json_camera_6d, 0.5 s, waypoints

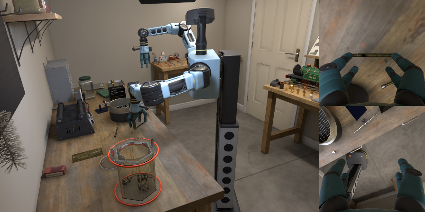R -101 -314 1687, 7 92 38, 10 -38 92, 112, tips 19 -66 131, 19 66 131, -19 66 131, -19 -66 131. L -129 101 1348, 5 92 38, -54 35 -76, 85, tips 19 50 131, 19 -50 131, -19 -41 132, -19 41 132. Base. Camera 642, -6 -92 -38
{"right": {"position": [-0.101, -0.314, 1.687], "rotation": [-0.993, 0.026, 0.116, 0.097, -0.384, 0.918], "gripper": 0.112, "thumb": [0.019, -0.066, 0.131], "index": [0.019, 0.066, 0.131], "middle": [-0.019, 0.066, 0.131], "ring": [-0.019, -0.066, 0.131]}, "left": {"position": [-0.129, 0.101, 1.348], "rotation": [0.839, 0.167, -0.518, -0.542, 0.349, -0.765], "gripper": 0.085, "thumb": [0.019, 0.050, 0.131], "index": [0.019, -0.050, 0.131], "middle": [-0.019, -0.041, 0.132], "ring": [-0.019, 0.041, 0.132]}, "base": [0.000, 0.000, 0.000]}

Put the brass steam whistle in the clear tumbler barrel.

{"right": {"position": [-0.101, -0.314, 1.688], "rotation": [-0.993, 0.027, 0.116, 0.097, -0.385, 0.918], "gripper": 0.112, "thumb": [0.019, -0.066, 0.131], "index": [0.019, 0.066, 0.131], "middle": [-0.019, 0.066, 0.131], "ring": [-0.019, -0.066, 0.131]}, "left": {"position": [-0.132, 0.091, 1.341], "rotation": [0.839, 0.164, -0.519, -0.542, 0.349, -0.765], "gripper": 0.070, "thumb": [0.019, 0.044, 0.132], "index": [0.019, -0.040, 0.132], "middle": [-0.019, -0.040, 0.132], "ring": [-0.019, 0.041, 0.132]}, "base": [0.000, 0.000, 0.000]}
